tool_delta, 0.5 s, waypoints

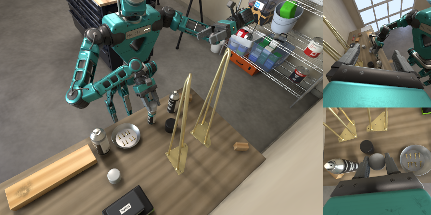R 16 727 551, 42 77 -48, -75 0 -66, 44. L 228 467 738, -86 27 -43, -30 41 86, 94. Camera 871, 6 80 60, 100 -8 0

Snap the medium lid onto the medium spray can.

R484500518500499500490 L500500500
